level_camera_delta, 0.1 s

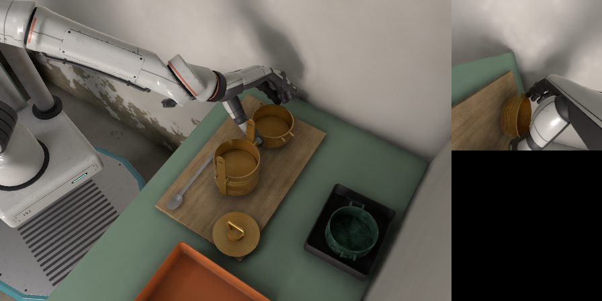R 84 842 627, 58 77 -26, 41 0 91, 116, tips 22 -2 176, 30 135 178, 6 136 178, -17 136 173, -39 133 153. Base. Camera 908, -2 84 54, 100 3 0

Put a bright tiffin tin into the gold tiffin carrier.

R503513498500500499495t500503500i500499500m500498500r500498500l499502498 B500500500
